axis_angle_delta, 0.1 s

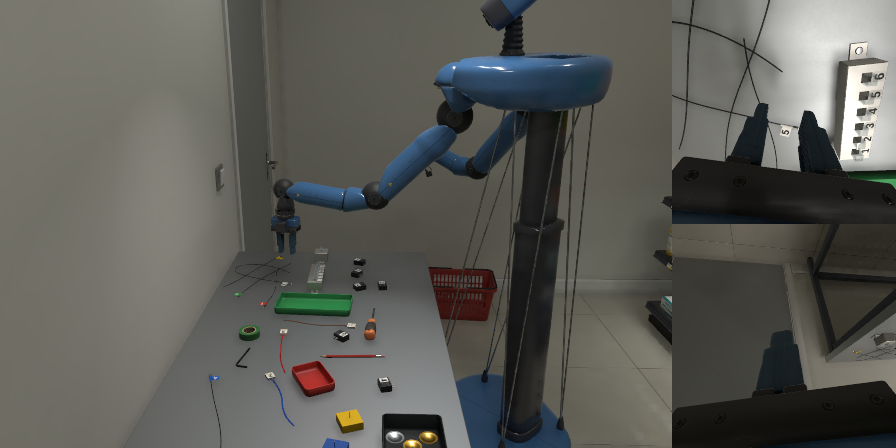R 685 -175 164, 26 53 -81, -90 44 0, 0. L 527 563 104, 0 0 -100, -87 -49 0, 34. Base. Camera -1082 1717 853, 72 -62 -32, -66 -75 -2

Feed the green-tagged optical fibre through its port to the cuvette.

right position: 0.1 0.1 0.0; gripper: 0.0
left position: 0.0 0.0 -0.1
base: -2.1 3.5 -5.5
